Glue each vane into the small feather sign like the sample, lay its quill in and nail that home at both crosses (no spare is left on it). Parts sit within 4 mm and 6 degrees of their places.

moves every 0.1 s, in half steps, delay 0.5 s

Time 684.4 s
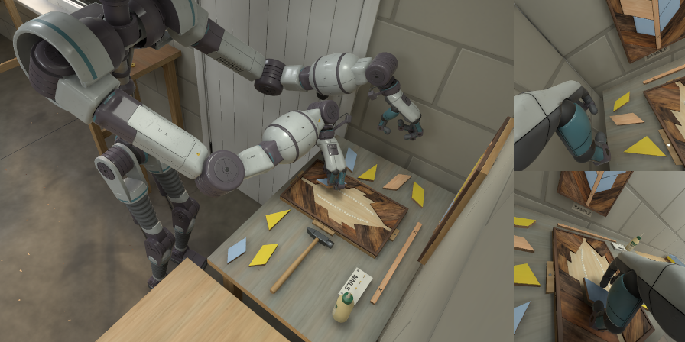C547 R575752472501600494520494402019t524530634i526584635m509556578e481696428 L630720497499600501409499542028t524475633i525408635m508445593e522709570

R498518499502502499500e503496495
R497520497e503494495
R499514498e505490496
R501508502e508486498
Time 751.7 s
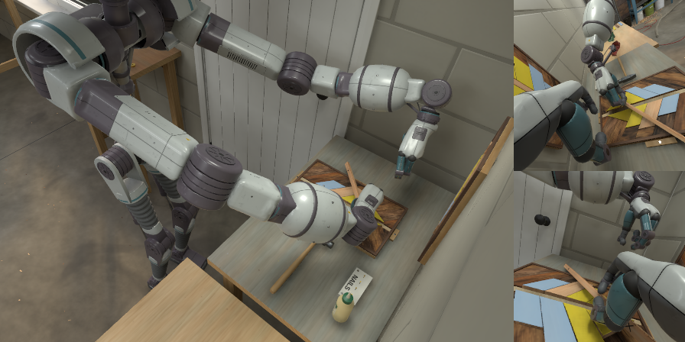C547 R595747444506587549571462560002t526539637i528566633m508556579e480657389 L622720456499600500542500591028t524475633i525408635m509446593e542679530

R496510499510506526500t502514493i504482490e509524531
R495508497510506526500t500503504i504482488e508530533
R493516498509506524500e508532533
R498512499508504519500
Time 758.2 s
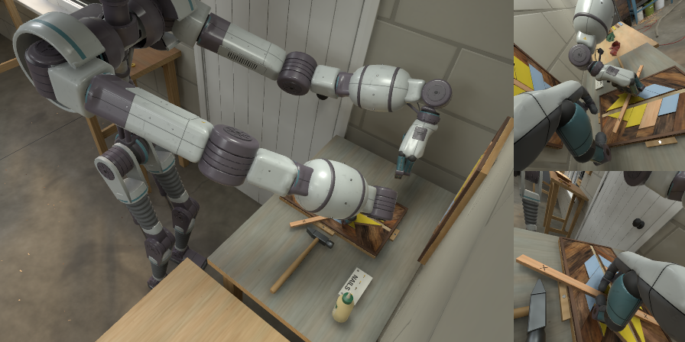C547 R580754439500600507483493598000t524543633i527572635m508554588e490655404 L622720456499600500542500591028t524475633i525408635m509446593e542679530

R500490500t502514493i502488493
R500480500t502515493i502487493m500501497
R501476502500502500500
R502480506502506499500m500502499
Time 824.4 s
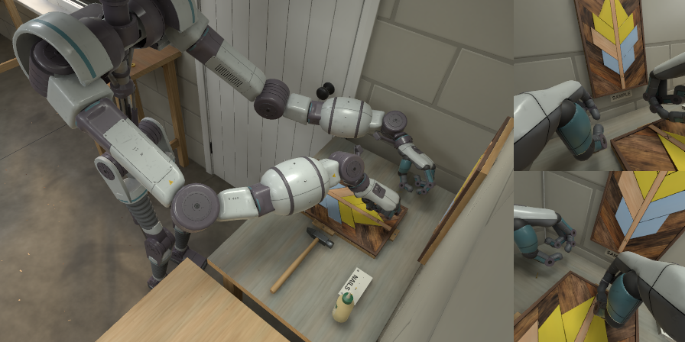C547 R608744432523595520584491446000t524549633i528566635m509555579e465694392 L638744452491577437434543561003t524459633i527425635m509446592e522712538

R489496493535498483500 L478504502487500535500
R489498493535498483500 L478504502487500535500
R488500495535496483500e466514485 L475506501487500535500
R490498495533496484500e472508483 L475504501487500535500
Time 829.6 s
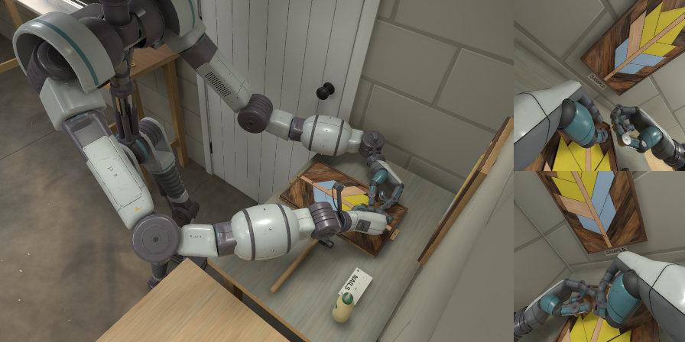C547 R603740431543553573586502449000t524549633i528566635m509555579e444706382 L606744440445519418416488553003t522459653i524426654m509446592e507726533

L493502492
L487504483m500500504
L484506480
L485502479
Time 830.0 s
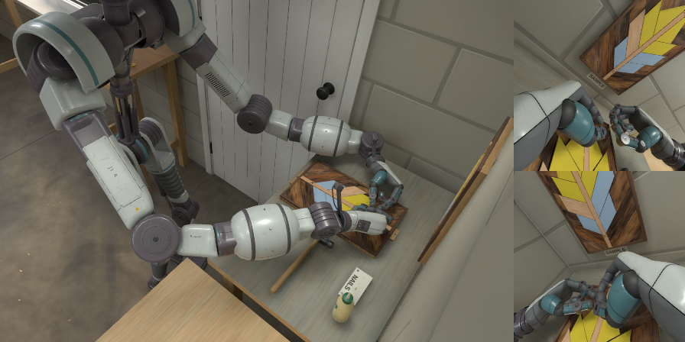C547 R603740431543553573586501449000t524549633i528566635m509555579e444706382 L606744439445519418416488553000t522451651i526434652m509445589e507726533

L489498483
L492496486
L492496488
L492494488
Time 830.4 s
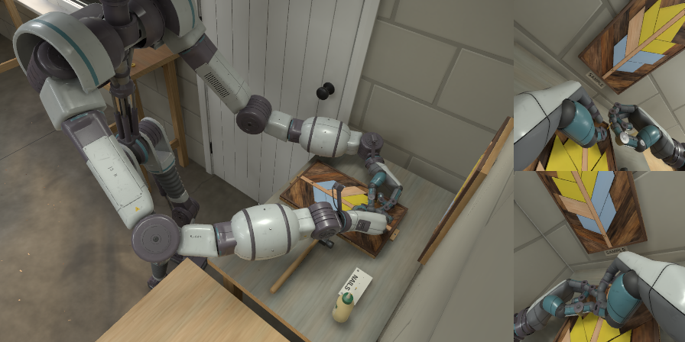C547 R603740431543553573586502449000t524549633i528566635m509555579e444706382 L604745437445519418416488553004t521459653i524424655m509446593e505727532

hold
hold
hold
L501500498
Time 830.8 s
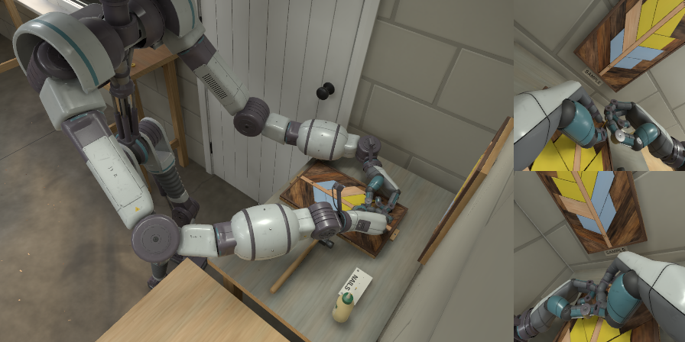C547 R603740431543553573586501449000t524549633i528566635m509555579e444706382 L602745434445519418416488553005t521460653i524424655m509446593e504728530

L503500497t500497500i500501500
Lt500494500i500504500
hold
Lt501494500i501504500
Lt501494499i501504500
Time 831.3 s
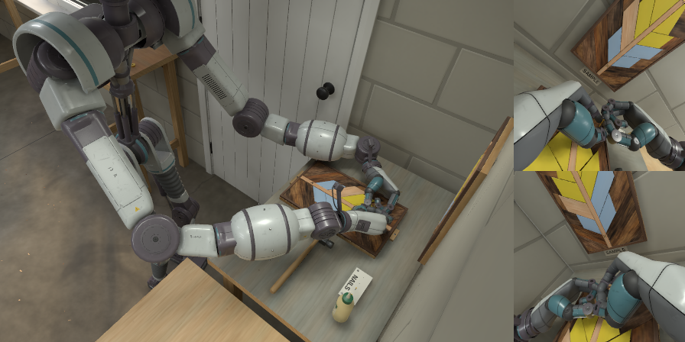C547 R603740431543553573586502449000t524549633i528566635m509555579e444705382 L601744432445519418416488553005t521460653i524424655m509446593e503728530

Lt501494499i501504500
Lt501494499i500504500
Rm500500499 Lt501496500i500504500
Lt501499500i500502500
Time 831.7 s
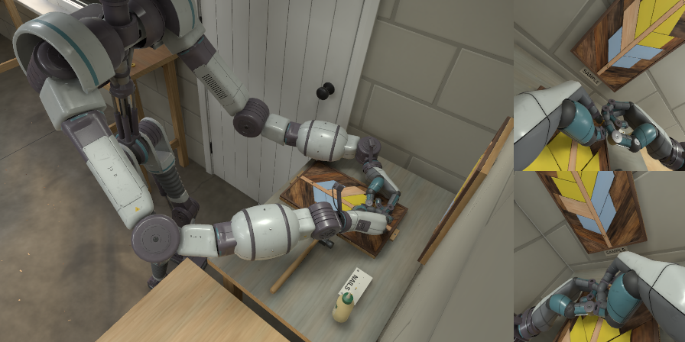C547 R603740431543553573586502449000t524549633i528566635m509555579e444705382 L601744432445519418416488553000t520456654i524427655m509446593e504728530

Lt501495498i501505498m500500498
Lt502490497i502509497m500501496
Lt502489497i502510497
Rt500502499i500497498m500501499 Lt501496499i500503499m500500496
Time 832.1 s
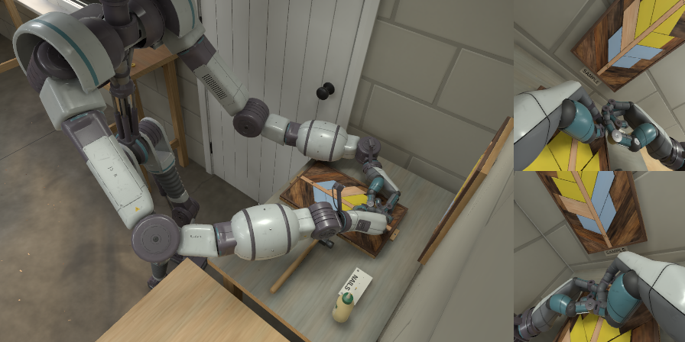C547 R603740431543553573586501449000t524550632i528566635m509555579e444705382 L601744432445519418416488553000t521451653i525431655m509446593e504728530

R500500500t501500500i500499500m500500501 Li500503499m500500496
R496496493t501500500m500499504 Lm500500496
R491490484t500500499i500500499m500499505 Lt501497499m500499497
R483486472t500501499m500499504 Li501503499m500499499
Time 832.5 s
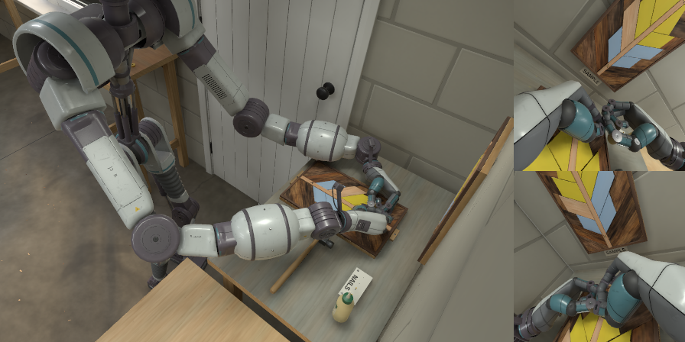C547 R603740431543553573586501449000t524550632i528565635m509555578e444705382 L601744432445519418416488553000t521449653i525434655m509446590e504728530

R479484465m500500503
R471484452t500501500i500499500m500500502
R467484445
R471486450m500500501e472476460
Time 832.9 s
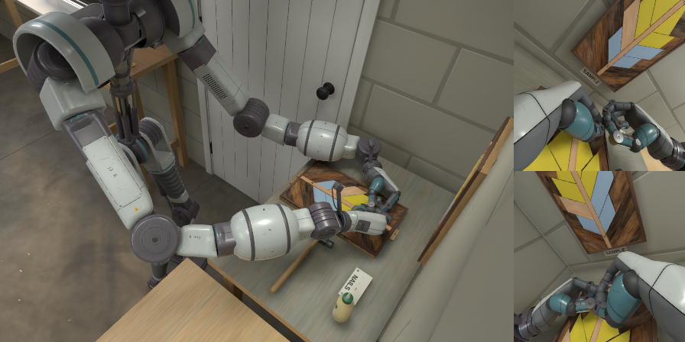C547 R602739429543553573586502449000t524549633i528566635m509555582e443705380 L602744432445519418416488553000t520449653i525433655m509446585e504728530

R479490465e481480470
R490494482t500502500i500498499
R496502495
R501500502 Lt501498499i500502499
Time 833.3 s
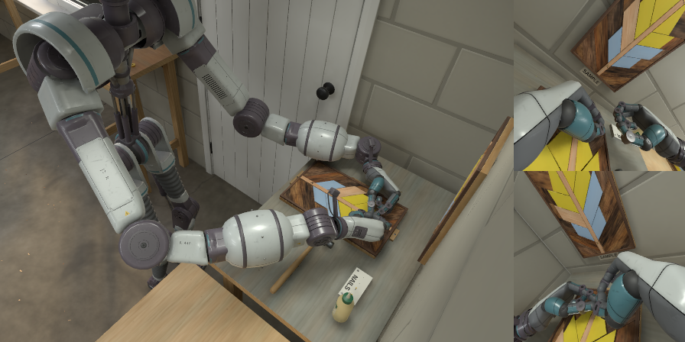C547 R596736420543553573586501449000t524549632i528566635m509555584e437703374 L602744432445519418416488553000t521449653i525433655m509445585e504728530

hold
R499500498498498501500 L502500501
R496502487492498502500t500499500i500501500m500500502 L514506512505500496500t501501499i500499500m500501502
R492502473483498505500t500495500i499505500m500500503 L526510526512500492500t500507500i499494501m500501506
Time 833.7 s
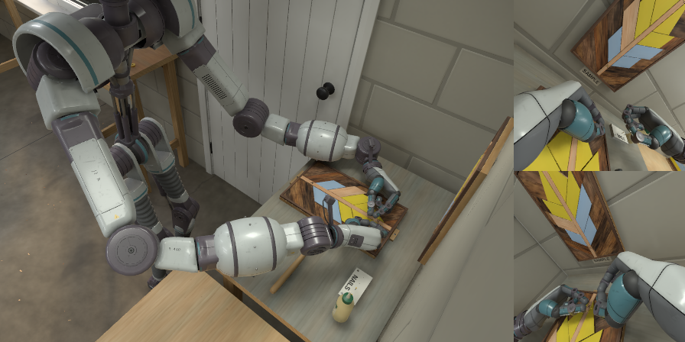C547 R593735415543553573586501449000t524549633i528566635m509555585e434700370 L601744432445519418416488553000t521449653i525433655m509445585e504728530

R486502460475496507500t500492500i499508500m500502505 L535514533516500491500t500510501i499491501m500500507
R484504453469496509500i499507500m500501504 L536518535518500490500t500509501i499492500m500499506
R483508449467496510500 L538518537518498490500
R485510450465496510500m500500502 L537516535518498490500m500500501
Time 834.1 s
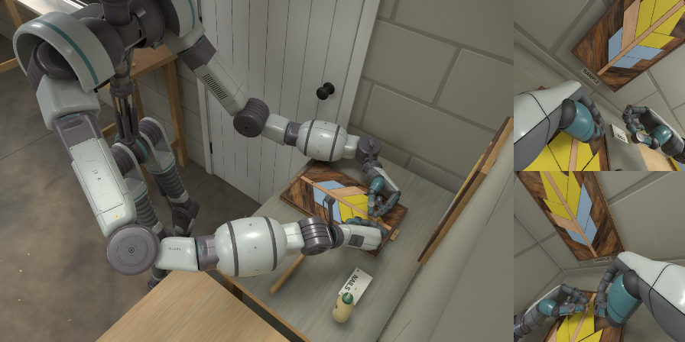C547 R593735414542555572586501450000t524549633i528567635m509554585e434699369 L603745433446520419416488553000t521450652i525433655m509445585e505727530

R485512448465496510500m500499502 L532514530516500491500
R484514453467496510500 L526510524512500492500t501499500i500501500
R484516455467496510500m500499501 L515506514507500496500
R487516456465496510500e504472486
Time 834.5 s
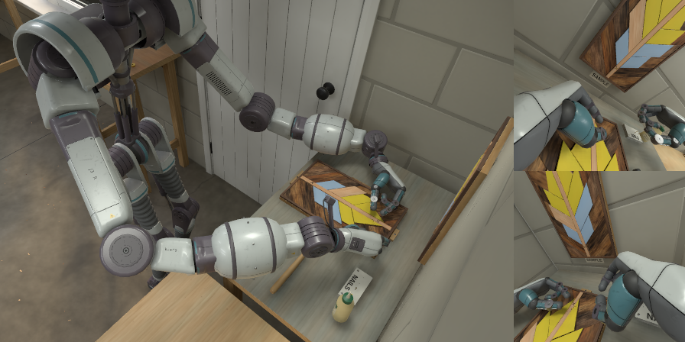C547 R590737404536571560588495452003t524542633i527575635m509556590e433694365 L610748441448534422415488551005t521460653i524424655m509445593e511723535

R487516458465494510500
R488516460467494510500
R486522460467496510500
R486520460467496510500
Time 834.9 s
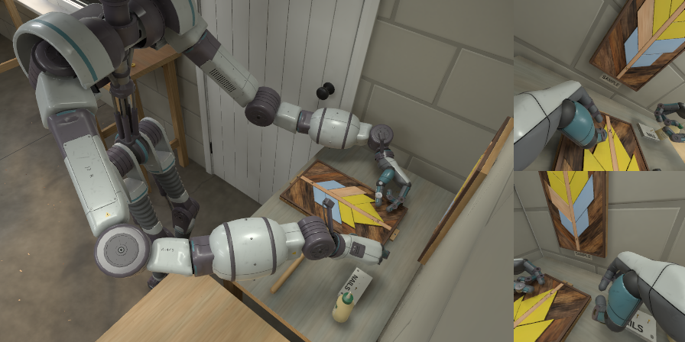C547 R586740392530586541589490456003t524541633i527575635m509555593e433689361 L616751446449543425415487550005t521460653i524424655m509446593e515720537

R486522460467496510500
R487524462467496510500 L500500500
R490522472473496508500
R494514479481498506500
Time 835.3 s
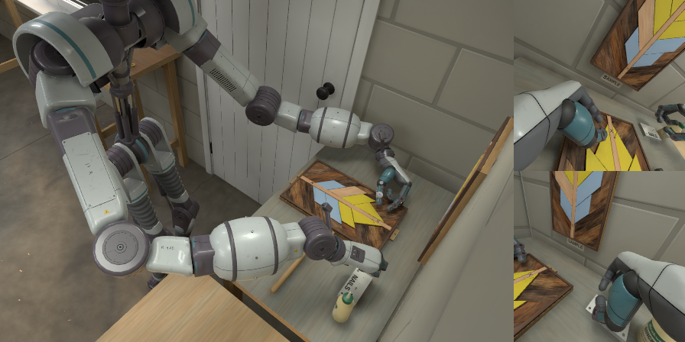C547 R583745382523595520592486463003t524541633i527575635m509554593e434685359 L616751446450543425415487550004t522459653i524424655m509446593e515719537

hold
R499502496
hold
hold
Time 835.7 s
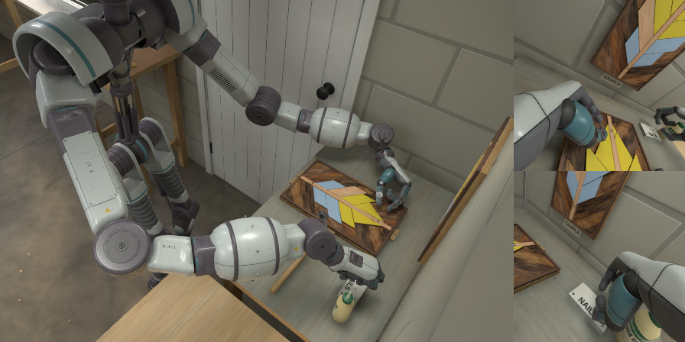C547 R580750373516599498594484469003t524541633i527575635m509554593e434683359 L616751446450543425415487550004t522459653i524424655m509446593e515719537

R500514500
R502526501e504506505
R501528502e506506505
R502516499
hold
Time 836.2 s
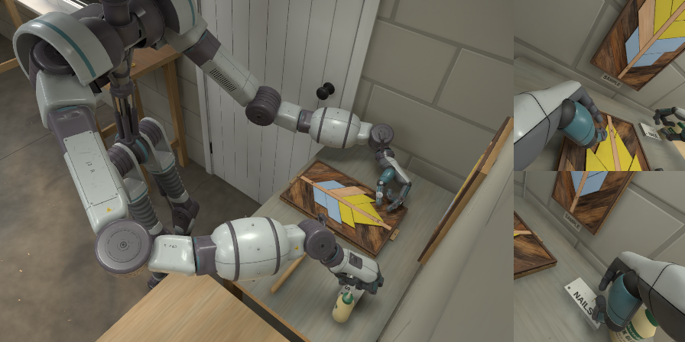C547 R580750372515599494594484470003t524541633i527575635m509554593e435683359 L616751446450543425414487550004t522459653i524424655m509446593e515719537

hold
hold
Rt500503500i500497500
R500502500t500505500i500495500
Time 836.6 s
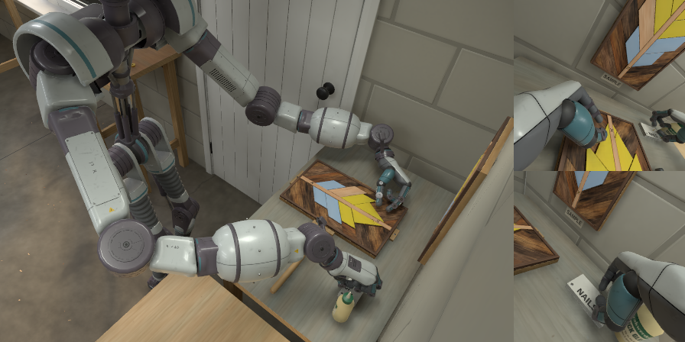C547 R580755372515599494594484470003t524541633i527575635m509554593e436685360 L616751446450543425414487550004t522459653i524424655m509446593e515720537

hold
Rt500503500i500495500
Rt500503500i500495500
Ri500495500
Rt500503501i500497500
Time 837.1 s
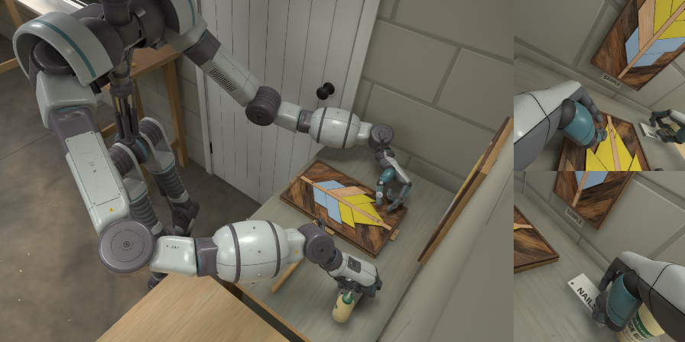C547 R580756372515599494594484470001t524543633i527574635m509554593e435685360 L616751446450543425414487550004t522459653i524424655m509446593e515720537

Rt500504501
Rt501500500
Rt501501498i501496498m500500498
Rt501502498m500499496
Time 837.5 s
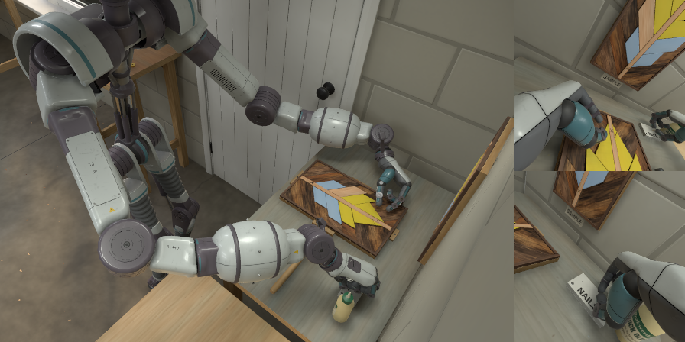C547 R580756372515599494594484470000t524547633i527567636m509554593e435685360 L616751446450543425415487550004t522459653i524424655m509446593e515720537

Ri501496498
Rm500500496
Rm500500496
Rm500500496
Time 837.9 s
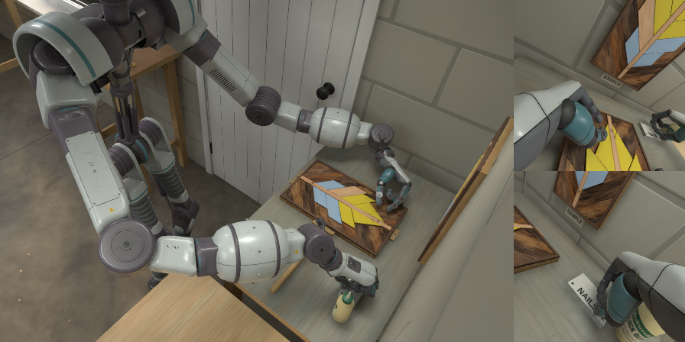C547 R580756372515599494594484470000t524549634i528566636m509554593e435685360 L616751446450543425414487550004t522459653i524424655m509446593e515720537

R500500500m500500497
Rm500501499
R500502500t500503498m500501501
R500504500m500500502
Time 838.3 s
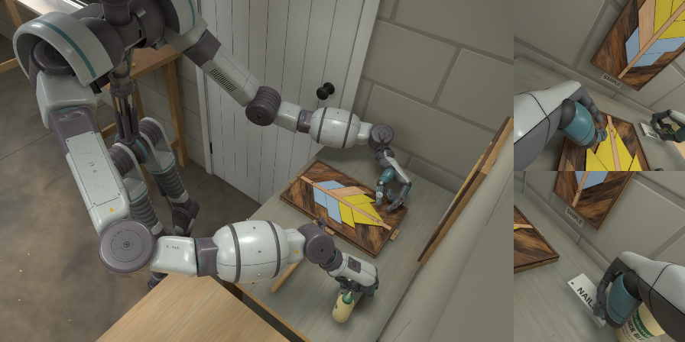C547 R580756372515599494594484470000t524548633i528564635m509554587e435685360 L616751446450543425415487550004t522459653i524424655m509446593e515720537

R500508500m500500502
R500510500
hold
R499510498t501505499
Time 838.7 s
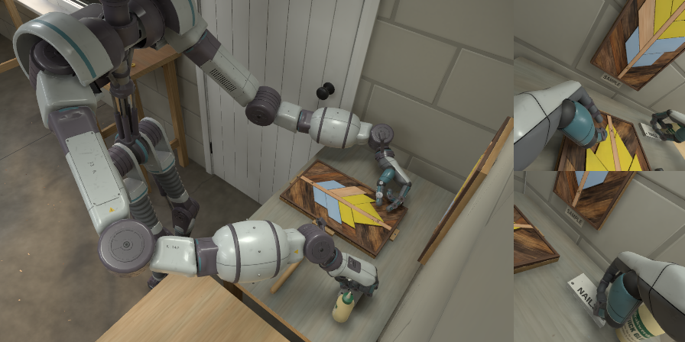C547 R580756372515599494594484470000t524548633i528564635m509554584e435685360 L616751446450543425415487550004t522459653i524424655m509446593e515720537

R499508498
R499504498
R500502500
R500498500
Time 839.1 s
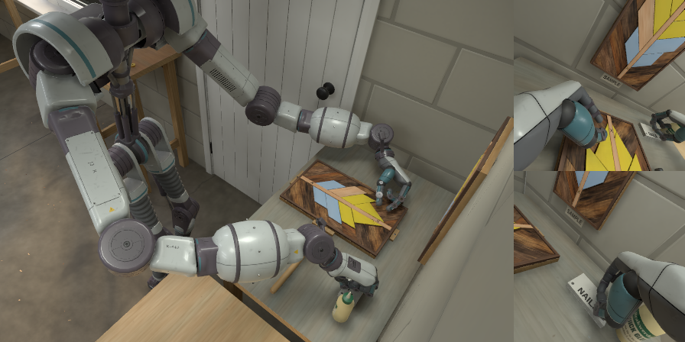C547 R580756372515599494594484470000t524548632i528564635m509554586e436685360 L616751446450543425414487550004t522459653i524424655m509446593e515719537

R499494498t501504498i501495498m500500499
R501490498
R502488499t501505497i501494497
R501488502
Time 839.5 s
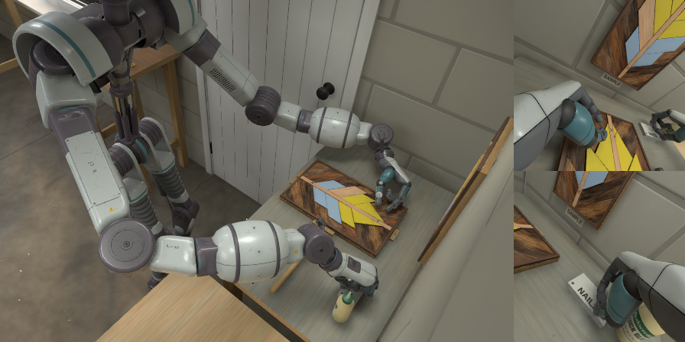C547 R580756372515599494594484470000t524549633i528565635m509554586e435685360 L615752446450543425415487550004t522459653i524424655m509446593e515720537

R501488502
R500488500t501507496i501493496m500500499
R500492500
R500496500t501508496m500500498
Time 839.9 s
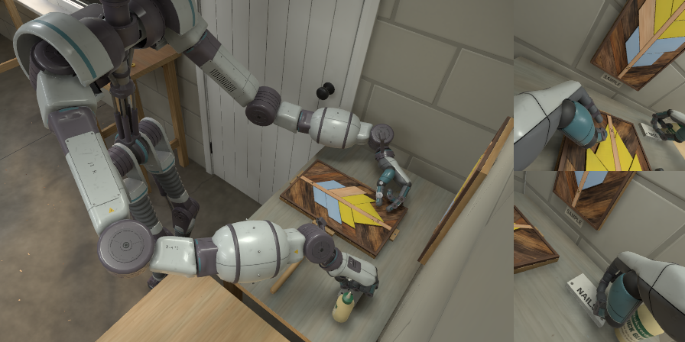C547 R580754372515599494594484470000t524549633i529564636m509554586e435684360 L616751446450543425414487550004t522459653i524424655m509446593e515720537

Rt502509495i501492495
hold
Rt502510495i502491495m500501498
R501490502
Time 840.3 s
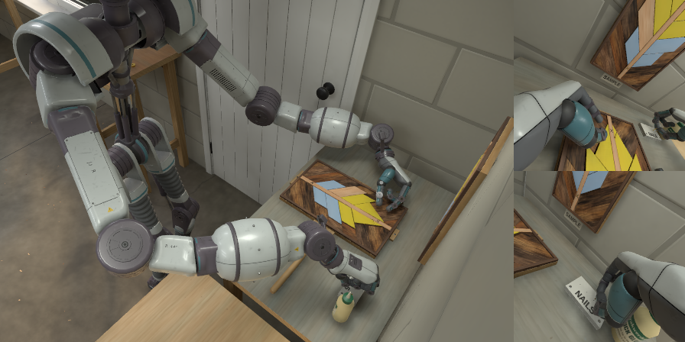C547 R580752372515599494594484470000t524549633i528564636m509554585e435683359 L616751446450543425414487550004t522459653i524424655m509446593e515719537

R504468507t502511494i501490494m500500498
R513456523500494500500t501512494i499489493m500500498
R524464547501484502500e526476503
R532480566499476502500t503513493i501488492e536478510
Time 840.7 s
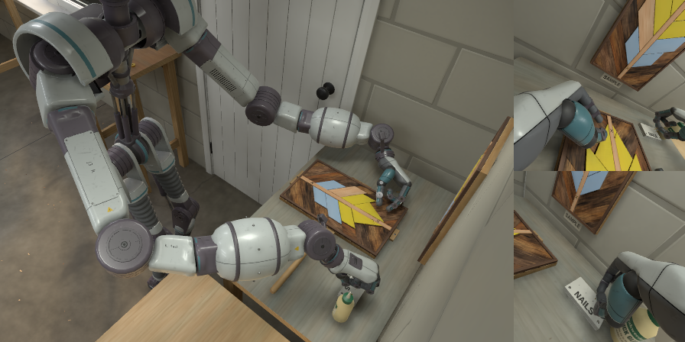C547 R580751372515599494594484470000t524549633i528564636m509555583e435683359 L616751446450543425414487550004t522459653i524424655m509446593e515720537

R538482572499474502500e540482515
R539486574501474502500i499487491m500500499e544488520
R539488574502476501500e545488524
R538492572502476501500e545490526
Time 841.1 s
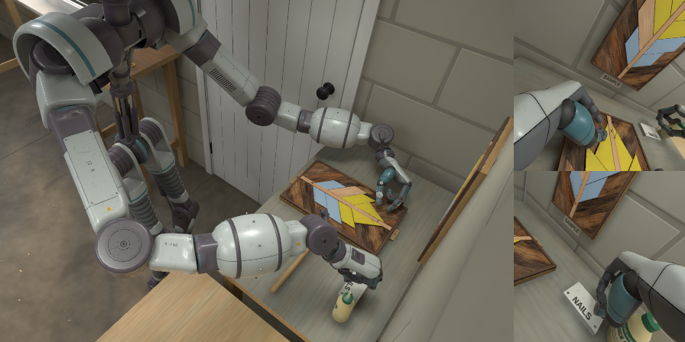C547 R582745375515599495595484473000t524549633i530564636m509555581e438680359 L616751446450543425414487550004t522459653i524424655m509446593e515719537

R538494572500474500500e546490530
R539504574500474500500e548494534
R539506574500474500500
R539510574501476502500
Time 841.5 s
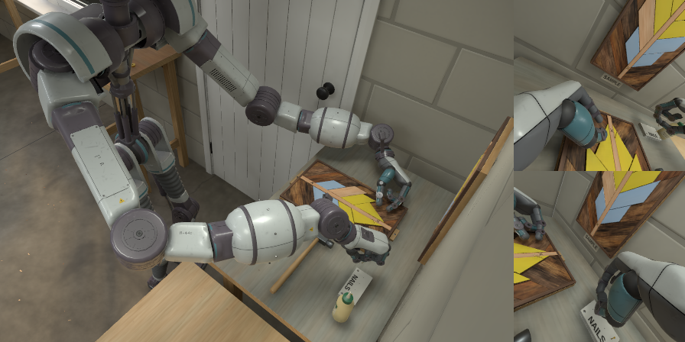C547 R590741391514599497599485491000t523551633i529565637m509555580e447677363 L616751446450543425415487550004t522459653i524424655m509446593e515719537

R538514572501476502500
R538516572500476500500
R536518571500476500500t505512494m500501499
R531520562500478500500e542502550
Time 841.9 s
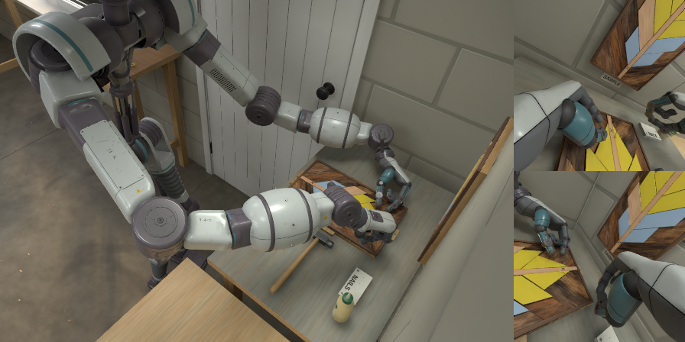C547 R598741407514599500598486510000t523551633i529565637m509555579e457675371 L616751446450543425414487550004t522459653i524424655m509446593e515719537

R523518543500484500500
R513518523500492500500
R505520511
R501516504
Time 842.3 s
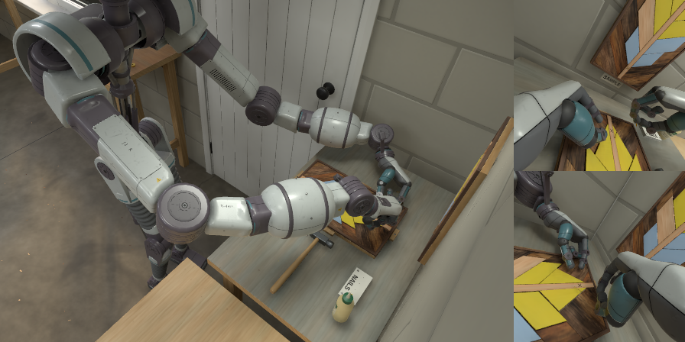C547 R606744423513599502595487528000t523551633i529565637m509555579e468677382 L616751446450543425414487550004t522459653i524424655m509446593e515719537

hold
hold
Rt506511494
hold
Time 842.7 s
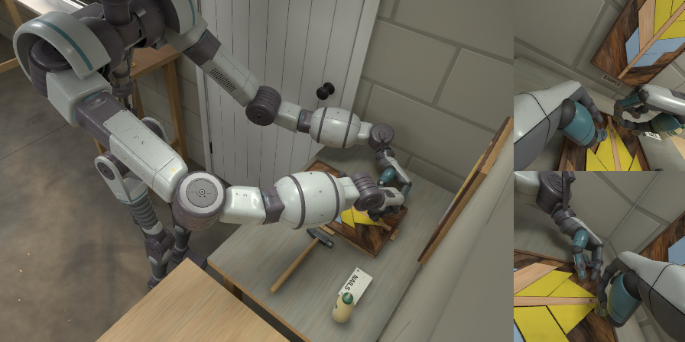C547 R610748431512599503592488537000t523551633i529565637m509556578e473678389 L616751446450543425415487550004t522459653i524424655m509446593e515719537

R496494495500502500500t506509496i501488492 L502494501501502498500
R490478488501506502500t506507497i501490493 L506480505504504493500
R479472477499516502500t505506497i501491494 L509472508506510484500
R465480467499526504500t504505498i500492495 L512478511508514477500
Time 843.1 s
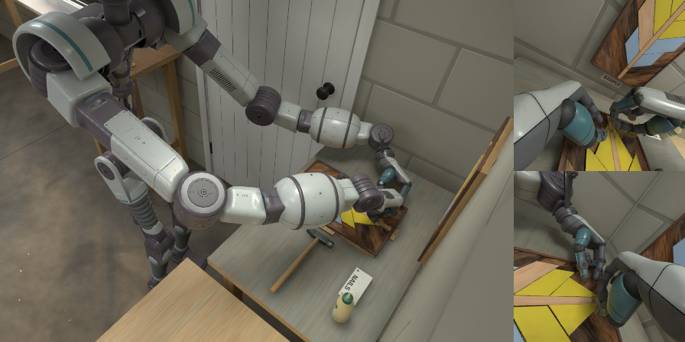C547 R610749432512599503592488537000t523551633i529565637m509556578e473678389 L616751446450543425414487550004t522459653i524424655m509446593e515719537

R453496455500532506500t500505498i498494496 L515488514510518472500
R449500448500534506500t500505498 L517494516512520469500
R449506446500534506500t501504498e455502455 L519492515512520469500
R447516449500534506500i501494496e458506463 L517492516512518469500
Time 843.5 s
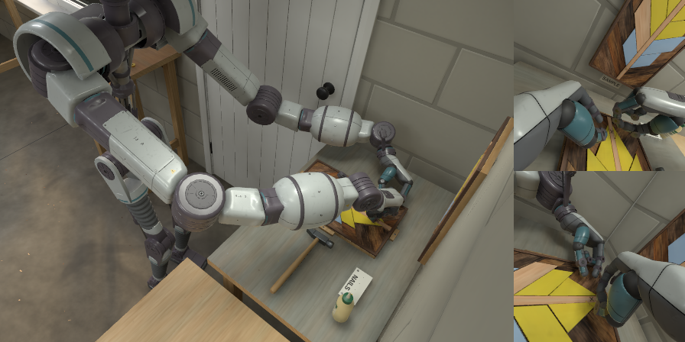C547 R608746429511599502594489532000t525550633i531564636m509556578e470676385 L617748447450548428416491553004t522459653i524424655m509446593e517718538

R450524452500534506500t501504498 L516494518512518469500
R458524456500534506500 L518494520510520470500
R461524459500534506500m500499501 L519496522510520472500
R461530461502532506500 L521500521512518471500
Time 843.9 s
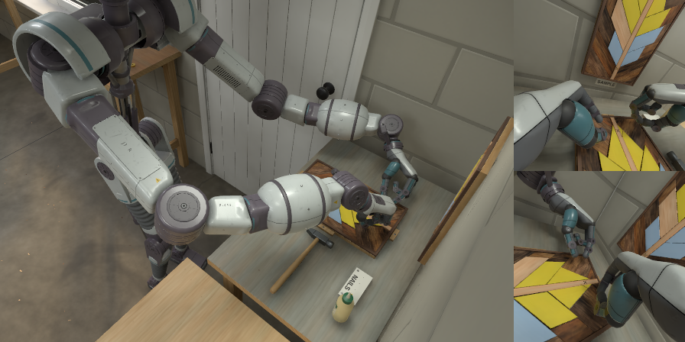C547 R597745418508600500599492508000t523550633i528565637m509556578e461676375 L620747451453564440423504564004t522459653i524424655m509446593e522712539

R464530465502528506500i501495497 L519502522512518469500
R472524471499522504500m500500501 L516500518512520469500
R482516482499514502500e493502498 L513500515512520469500
R491516492 L512504513510518470500
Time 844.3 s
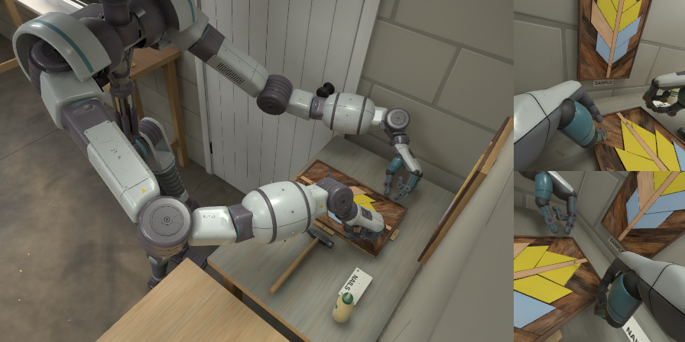C547 R588750408504600499598496482000t523549633i528565636m509556579e454680370 L624746455461578452435514575004t522459653i524424655m509446593e526707541

R500518500 L510506512510518470500
R501520502 L508506512512518471500
R500512500 L510504514512520469500
L510502514510520470500
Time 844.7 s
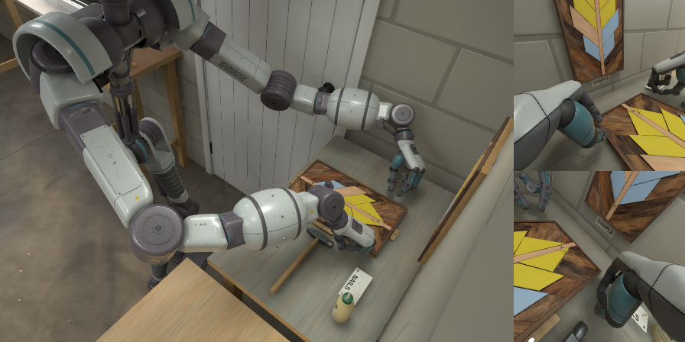C547 R581756402501600499594499466000t523549633i528565636m509555580e449683368 L629747460474590464451520585004t522459653i524424655m509446593e529704542

R498504501 L510506514510518472500
Rt502503499 L510508512512518471500
L510508514512518469500
L511508516510520470500
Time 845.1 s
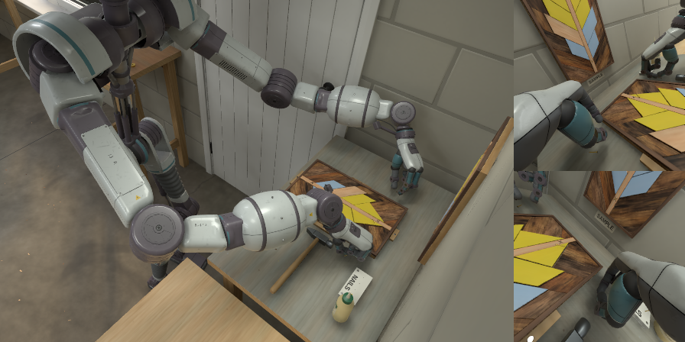C547 R581759402501600499594499466000t523550633i528565636m509555580e450684369 L631748463491596474468522592004t522459653i524424655m509446593e529704544

L511506516509518474500
L508504512506512479500
L504504505504508486500
hold
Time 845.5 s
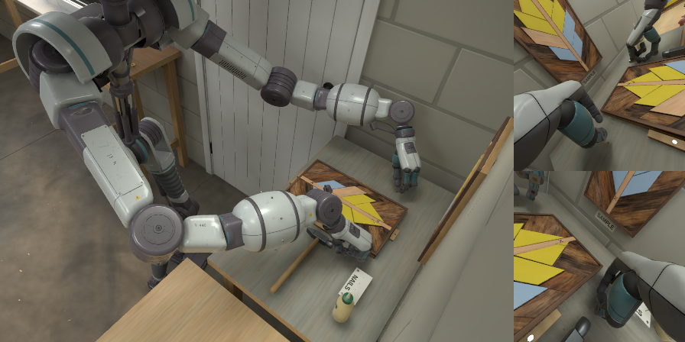C547 R581759402500600499594499466000t523550633i528565636m509555580e449684369 L634750466510598483486519597004t522459653i524424655m509446593e528705547

hold
hold
hold
Rt501501500i500498499m500499503
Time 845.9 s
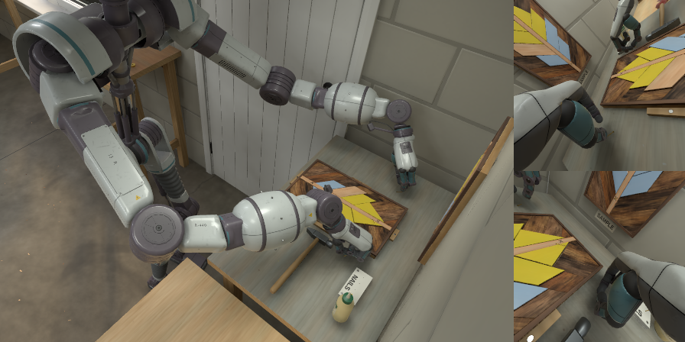C547 R581759402500600499594499466000t523550632i528565636m509555580e450684369 L636751469523596486499515599004t522459653i524424655m509446593e528706550

Rt500499500i500501500
Rt501497500i500504499
Rt501494500i499507499m500500503
Rt501490501i499509499m500500508
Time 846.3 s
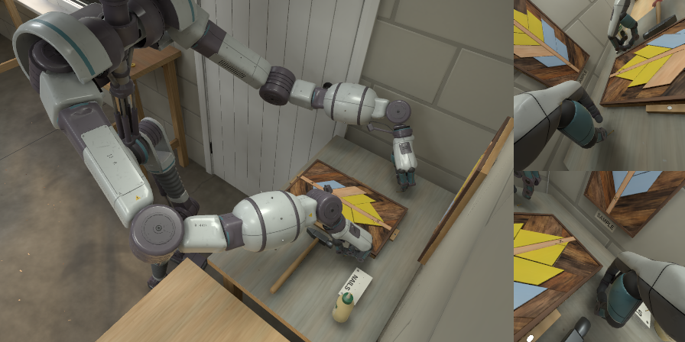C547 R581759402500600499594499466000t523550632i528565636m509555580e450684369 L637751469524596486499515599004t522459653i524424655m509446593e528706550

Rt500491501i499509500
Rm500500506
Rt500499500
Rm500500502
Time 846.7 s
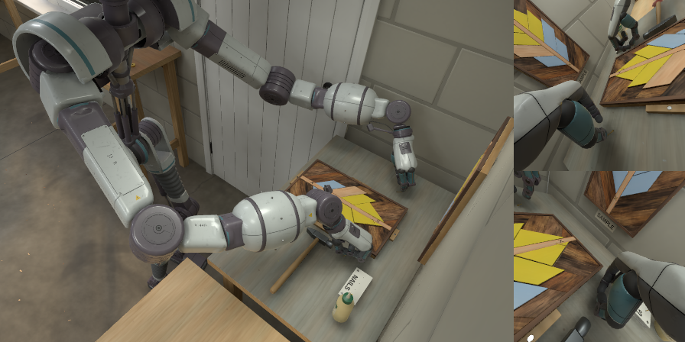C547 R581759402500600499594499466000t524546633i527569636m509554583e450684369 L637751469524596486499515599004t522459653i524424655m509446593e528706550

hold
R500490500
R500470500
R502454499
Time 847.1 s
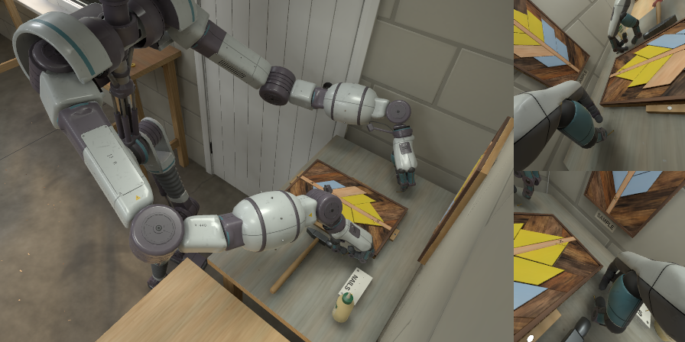C547 R581759402500600499594499466007t524538634i526578636m509554592e450684369 L637751469524596486499515599004t522459653i524424655m509446593e528706550

R500448500
R500450500e502474487
R500454500e504474486
R500470500
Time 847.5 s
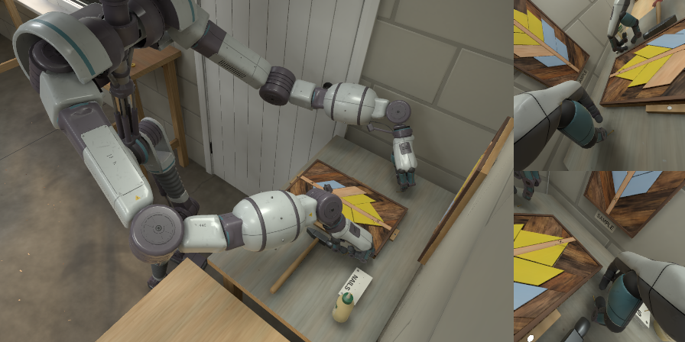C547 R581757402501600499594499466007t524539633i526578636m509554593e449683369 L637751469524596486499515599004t522459653i524424655m509446593e528706550

R500488500
hold
hold
hold
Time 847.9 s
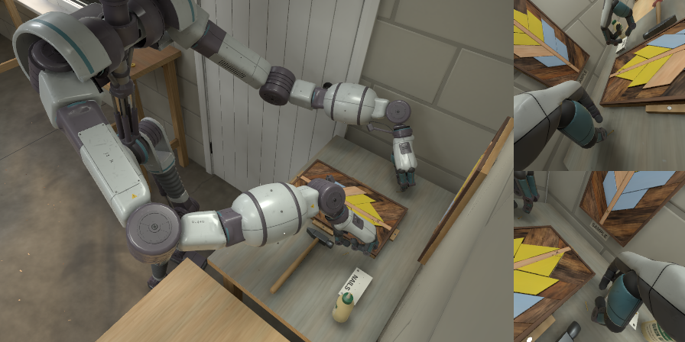C547 R581746402501600499594499466007t524539633i526578636m509554593e450678366 L637751469524596486499515599004t522459653i524424655m509446593e528706550

Lt499502501i499497501
Lt499513503i498484503
Lt499532503i497466502
Lt500543499i498459498
